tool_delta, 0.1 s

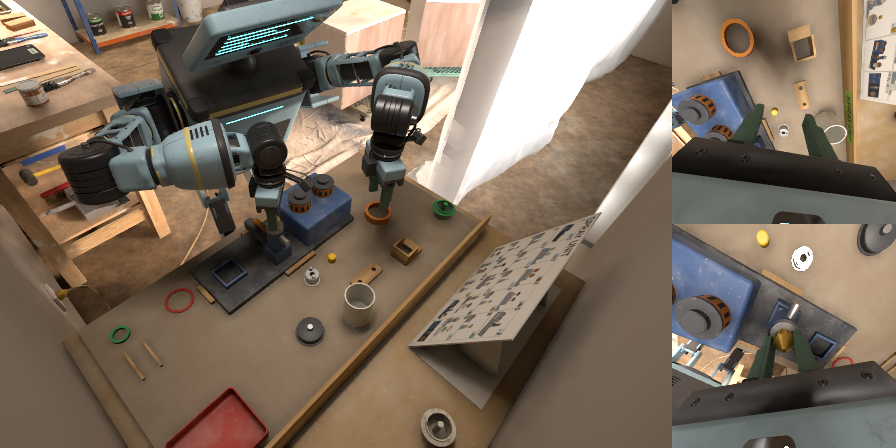R -113 665 616, 0 100 -1, -5 -1 -100, 27. L 127 600 638, 1 100 -1, 29 -1 -96, 54. Base. Camera 835, 4 74 67, 100 -5 0

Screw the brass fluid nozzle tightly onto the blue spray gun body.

R500500500500500504490 L500500500
